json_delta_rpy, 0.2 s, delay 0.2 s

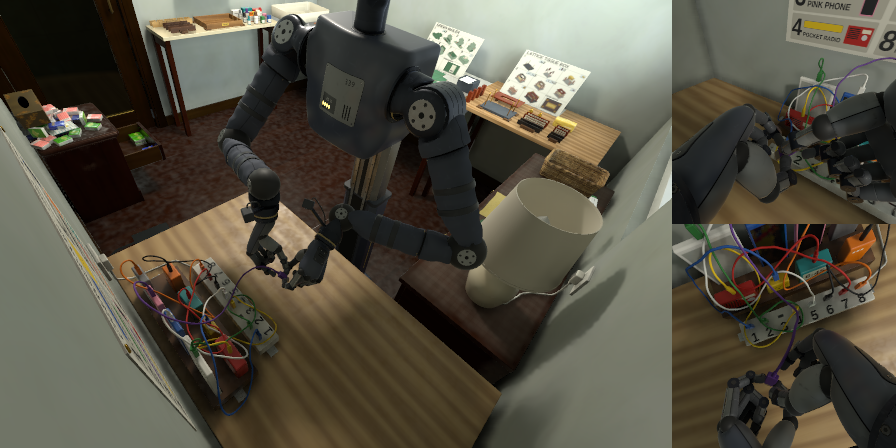R 413 119 178, -17 71 -68, 57 -49 -66, 15, tips 15 26 124, 15 68 125, 6 43 74, -10 40 66, -21 39 60. L 414 139 155, 55 -41 -73, -69 -71 -12, 5, tips 17 -32 106, 18 -60 108, 6 -45 63, -10 -43 56, -22 -42 51. Base. Camera 708 497 856, -56 -42 -72, -69 71 12

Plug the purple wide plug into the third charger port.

{"left": {"grip": 0.00}}
